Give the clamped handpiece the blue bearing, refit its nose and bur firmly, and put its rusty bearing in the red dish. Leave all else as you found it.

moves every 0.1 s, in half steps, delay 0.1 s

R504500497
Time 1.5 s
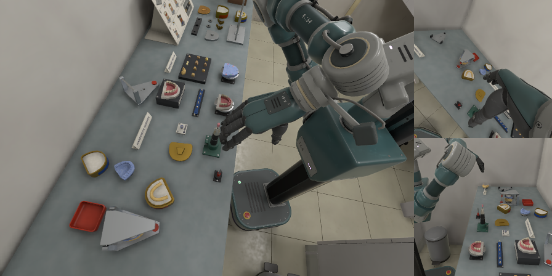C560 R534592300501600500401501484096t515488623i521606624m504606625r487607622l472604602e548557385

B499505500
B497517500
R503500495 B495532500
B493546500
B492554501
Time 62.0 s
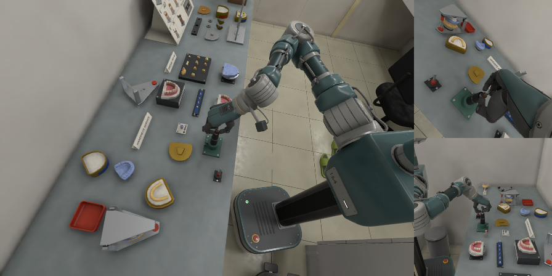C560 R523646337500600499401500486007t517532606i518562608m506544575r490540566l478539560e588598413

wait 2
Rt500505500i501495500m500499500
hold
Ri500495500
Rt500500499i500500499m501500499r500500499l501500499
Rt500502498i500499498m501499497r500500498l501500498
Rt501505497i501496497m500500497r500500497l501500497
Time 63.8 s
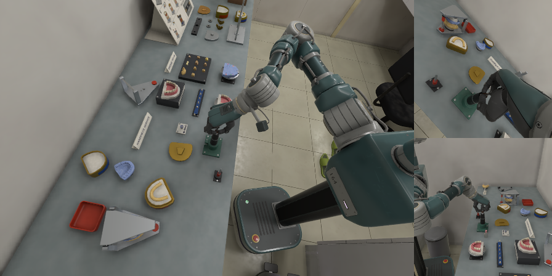C560 R523645336501600499401500486000t518537606i518556608m506547567r490541557l479540552e588598413

Rt500504498i501495497m500500498
Rt500503499i501496498m500499499r500502500
Rt500502499m500498499r500501501l500500501
Rt499501499i500497498m500497501r500500502l501500502
Ri500498498m500498503r500499503l501499503
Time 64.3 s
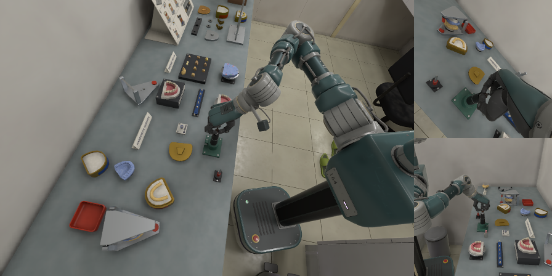C560 R523644336500600500401500485000t518538607i519556609m506546565r490542557l478541552e588598413

R500490500t499501499m500499504r500499503l501499503
R500486502m500500504r500499503l500499503
Rt500501499m500500503r500500503
Ri501497497m500500502l500500502
Rm500500502r500500502
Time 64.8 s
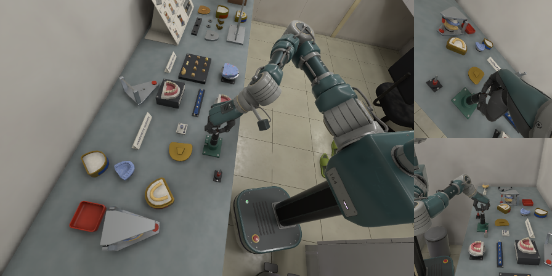C560 R523643336501600500401501486000t518537607i518558610m506544570r490541562l478540556e588598413

hold
R500492500i500497498
R500494500t499500500i500499499m500500499
R502498498t500499500i500501500r500500499
Rt500498500i500501500
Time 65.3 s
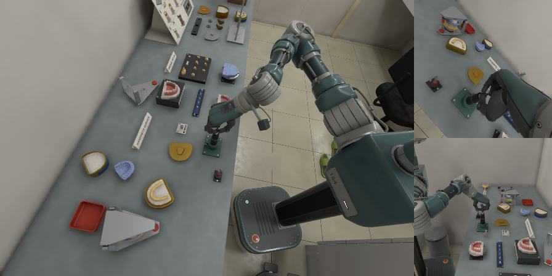C560 R523643336500600500401500486000t518537607i518558611m506544571r490541564l478540557e588598413

R502496500t500498500i500502500
R502486500t500497500i500503499
R502474500t500494501i499506498m500500501
R502464500t500494500i499506498m500500502r500500502l500500501
R502462502i500503499m500500503
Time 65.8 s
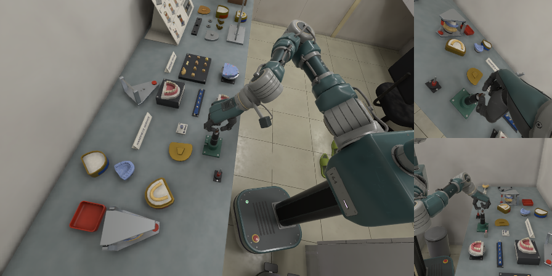C560 R523639337500600500401500486007t518532607i518564609m506544571r490541563l478540557e588598413

R504468501i500500499r500500502l500500501
R504478499l501500501
R502486498
R502492498r500500501
hold
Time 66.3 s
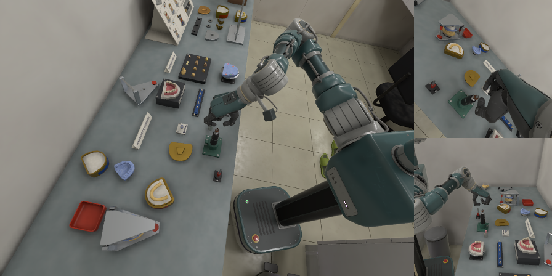C560 R523633337500600500401500486010t518529607i518565608m506544574r490541565l479540559e588596413

R504498499
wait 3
Rt500500501i500501502m500500501
Rt500493509i499509511m499501512
Rt501479517i500523517m498513534
Rt500469516i505534513m499544547
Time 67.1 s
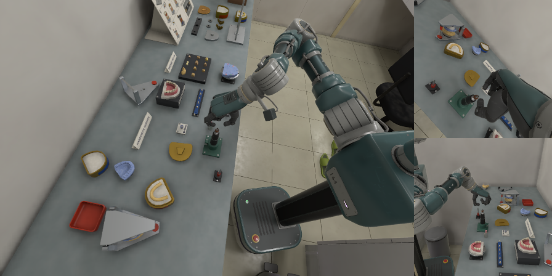C560 R523633337500600500401500486018t518525613i517572617m506543582r490541566l479540559e588596413

Rt498468506i504527504m500557536
Rt497480499i506512499m502546515
R502498498t497490498i503506499m502524502
Rm501509499
hold
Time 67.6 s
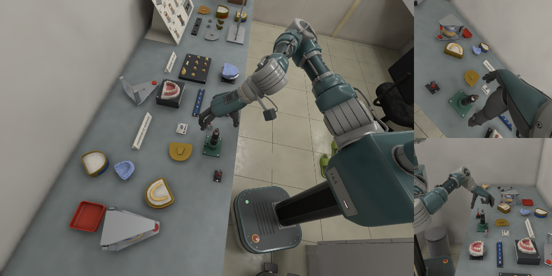C560 R523633337500600500401500486096t515488623i523604624m506604626r490541566l479540559e588596413

hold
Ri499500500m500497500
Ri497500500m499477497
Ri494500500m498449480
Ri493500500m500445457
Rm501467457
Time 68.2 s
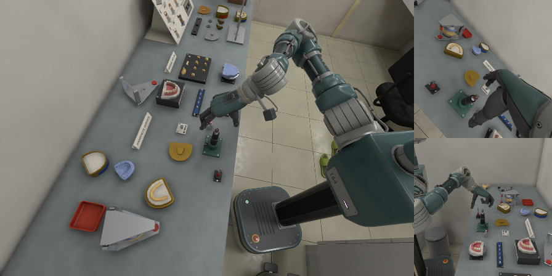C560 R523633337500600500401500486089t515488623i520606624m505578620r490541566l479540559e588596413

Rm501489474
hold
Rm501499495
Rt500501501i500498501
R502504498t500507501i500493501
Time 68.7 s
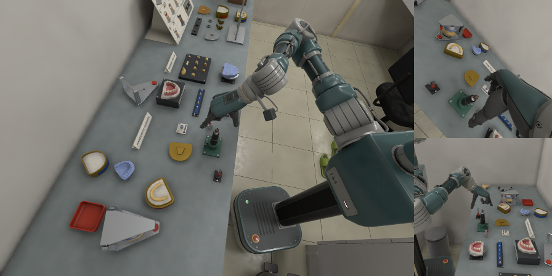C560 R523633337500600500401500486071t515488623i515604624m506544577r490541566l479540559e588596413

R502508498t500512501i500488501
R502512498t500514501i500487497
R502512498i499489491
R501512496i500488484
R501512496t500501497i501489486
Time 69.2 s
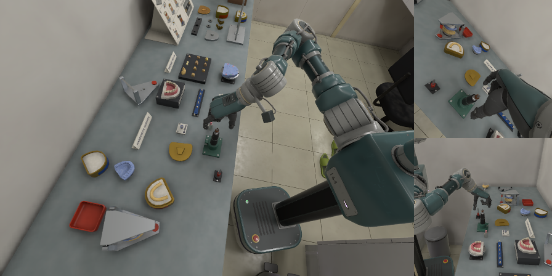C560 R523635337500600500401500486047t515503626i515587622m507544574r490541566l479540559e588597413

R499512496t501505493i502490492
R502512498t501511485i502490497
R502512498t500510484i501490499
R502512498t500509489i500495500
R502512498t501509495i501495500
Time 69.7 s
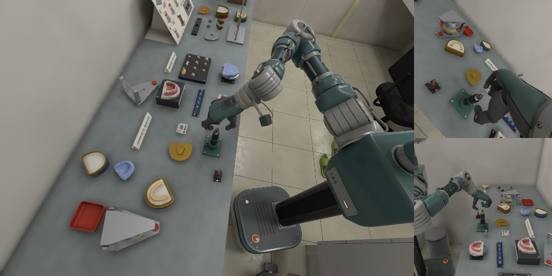C560 R523639337500600500401500486027t516515611i517569608m507544574r490541566l479540559e588598413

R502512498t501510498i500496500
R502510498t501510499
R502510500t501508500i500498500
R502510500t500499500i501497499
R502510498i500499500
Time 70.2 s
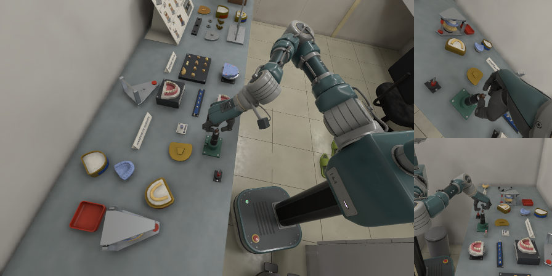C560 R523642337500600500401500486010t517529606i518563608m507544574r490541566l479540559e588598413

R502508498t500501500
R502506498
Rt501504500
R502502498t501503498i501496498r500500499
Rt500501500i500501500r500499500
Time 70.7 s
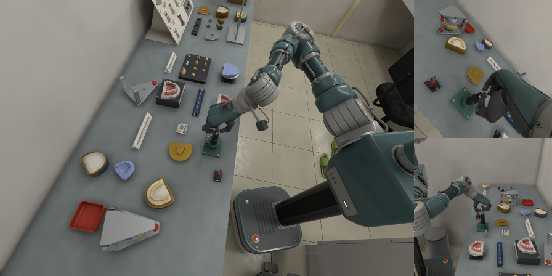C560 R523644337500600500401500486008t517530606i518562608m507544574r490541566l479540559e588599413

Ri500501501
Rt500500501m499500500
hold
hold
R506498499
R508498499
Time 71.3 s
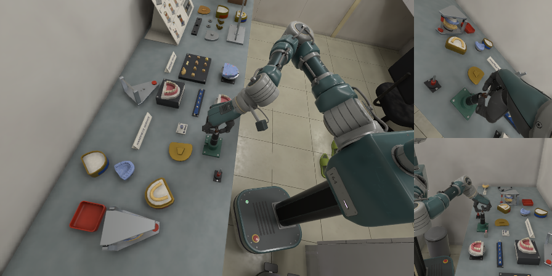C560 R523645337500600500401500486007t518531606i518562608m506544574r490540566l479540559e588599413

hold
hold
Rm501500501
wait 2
Rt500505500i501495500
hold
Ri500495500m499500500
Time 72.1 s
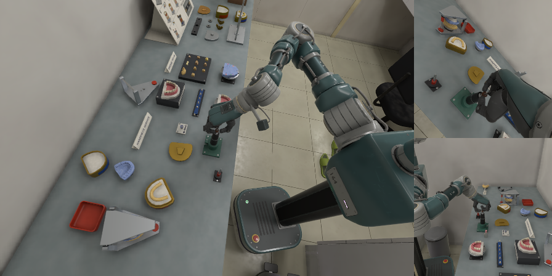C560 R523644337500600499401500486003t518534606i519560608m507544574r490540566l479540559e589599413

Rt500498500i500499499
Rt500500499i500497498m500500499r500501499
Rt500503497i501495497m500500497r500500497l500500498
Rt500505497i501494497m500500497
Rm500500497r500500497l500500497
R504500499500500500500t500504499i500494498m500500497r500500497
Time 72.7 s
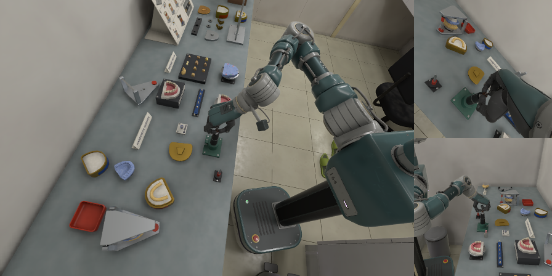C560 R523644336500600499401500486000t518536605i519557607m506544571r490540564l479540558e588599413

Rm500500497r500500497l501501498
Ri501495498m500500497r500500497l501501498
Rt500503499m500500497r500500497l500501498
Rm500500497l500500498
R501496504t500501500i500498500m500500497r500501498l500500498
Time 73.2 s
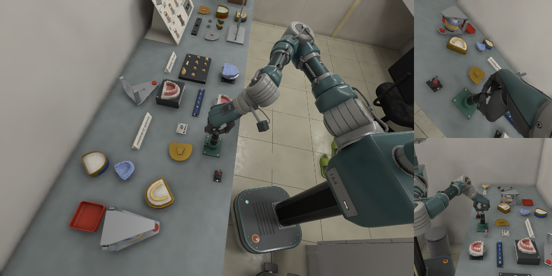C560 R523644336500600499401500485000t518538605i519554606m506544567r491540559l479541554e588599413

R501492504i500499500l500501498
R503488504t500499500m500501499
R502486502t499498500i500500499m500500501r499502500l500500501
R500486502t499498500m500500503r499501502
Ri500499498m500499504r500500503l500499503
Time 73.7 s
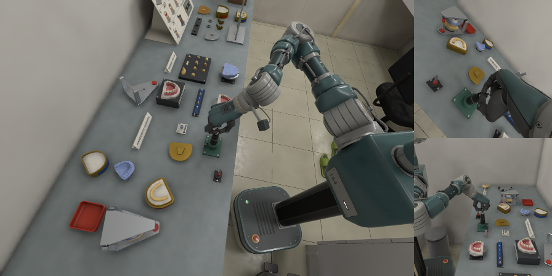C560 R523643336501600500401501485000t518537605i519556609m506545564r490541557l478542552e589599413

Rt500501501i500499498m500499509r500498508l501498507
R502492500
Ri501497498
Ri501496497l500500501
R502498498500500500500t500499500
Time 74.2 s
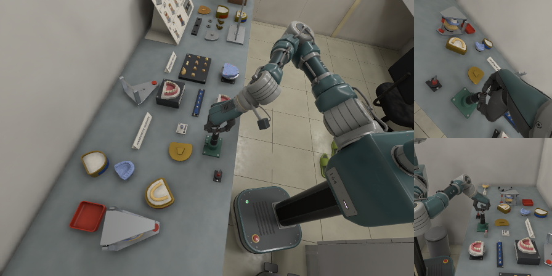C560 R523643337501600499401501486000t518537606i518560610m506543574r490540566l479539559e589599413

Rt500493501i500502496
R504498497500500502500t499491500i499505496
Ri499505496
Rt500498499i499503500
R502494500i499501502
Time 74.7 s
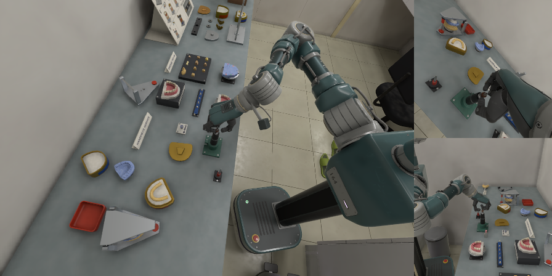C560 R523643337500600499401500486010t517529607i518563606m506543574r490540566l479539560e589599413

R502484500
R504474499i500500501
R504464499
R502466500
R502474500
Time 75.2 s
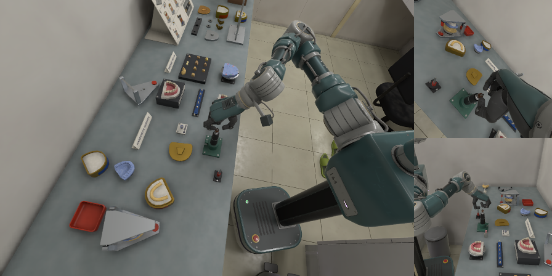C560 R524638337500600499401500486010t518529606i518565608m506543574r490540566l479539560e589598413

R502484500
R504490499
R504494497
R502496498
hold
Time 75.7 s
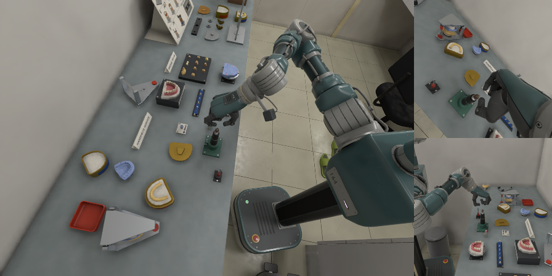C560 R524634337500600500401500486010t518529606i518565608m506543574r490540566l479539560e588597413

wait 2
Rt500499502i500502503m500500501
Rt500492510i499511512m499501513
Rt500478517i500526517m498517536
Rt499467515i504532512m499541546
Rt498469507i505524504m501554534
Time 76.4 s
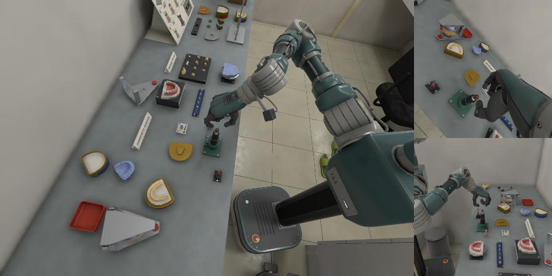C560 R523634337500600500401500486039t518514621i517585624m505551602r490540566l479539560e588597413

Rt498481500i506511500m502539514
Rt499492498i503506499m501525502
Rt499497499m500512500
hold
hold
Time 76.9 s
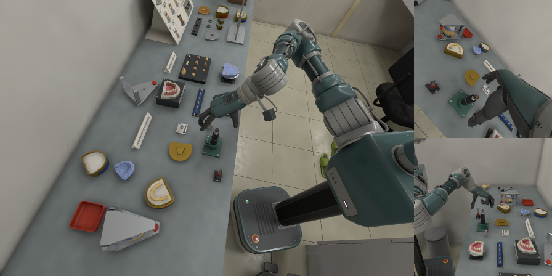C560 R523634337500600500401500486096t516488623i523605624m506604626r490540566l479539560e588597413

R504500497t500508501i500497501m500496499
R504504497t500512501i500491501m500490499
R502506498t500512501i500489501m500488500
R502506500t500513500i500489500m500487500
R502506500t500513500i500490499m500487500
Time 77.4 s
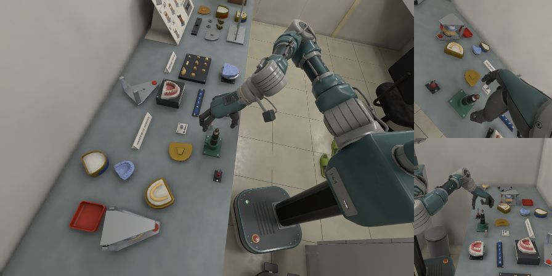C560 R523635337500600500401500486080t515500624i523595626m506595625r490540566l479539560e588597413

R504508497t500513500i500489500m500488500
R502508498t500513500i501488500m500488500
R502506498t500511500i501488500m500488500
R502506498t500509500i500488500m500488500
R502506498t500509500i500488500m500489500
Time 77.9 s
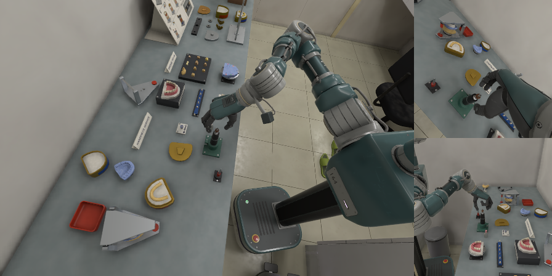C560 R523637337500600500401500486041t515520624i524576625m506575625r490540566l479539560e589598413

R502506498t500501500i500498500m500499500
R502506498t501511497i499494498m500495498r500501498l500500498
R504506497t500502500i500497500m500498500r500501500l501500500
R504506499t500504500i500497500m500497500
R502506500t501512497i499493499m500494498r500500498l500500498
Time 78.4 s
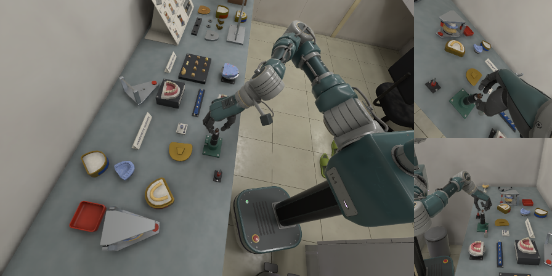C560 R523639337500600499401500486023t516529624i524567625m506566625r490541565l479539559e589598413

R502506498t500499500i500499500m501500500r500500501l500500501
R502506498t500507498i500496499m500496499r500500499l500500499
R502506498t499493502i501503501m500503502r500500502l500500501
R502506498
R502506498
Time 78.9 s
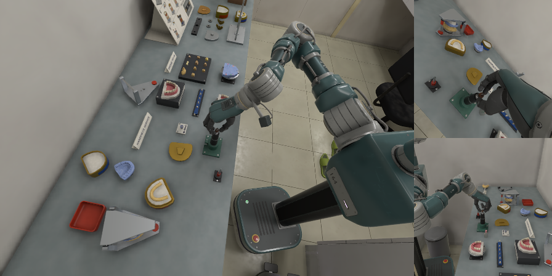C560 R523641337500600500401500486017t515532623i524564625m506564625r490540565l479539559e589599413

R502506498
R502504500
R502502500
hold
R504500497
hold
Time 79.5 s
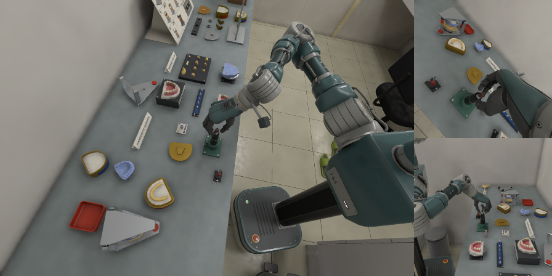C560 R523642337500600499401500485022t515528624i524566625m506566625r490540566l478539559e589599413

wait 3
Rt500505500i500495500m500495500
hold
Rt500505500i500495500m500495500
Rt500504500i500495500m500495500
Rt500504500i500495500m500495500
Rt500504500i500495500m500494500
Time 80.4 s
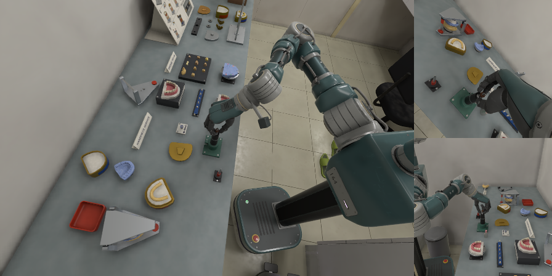C560 R523642337500600499401500486011t515534624i524559625m506559626r490540566l478539559e589599413

Rt500504500i500494500m500494500
Rt500499500i500494500m500499499
R504500497t500505499i499498499m500496498
Rt501513495i498496497m500493496r500500497l501500498
Rt501516494i498495497m499491496
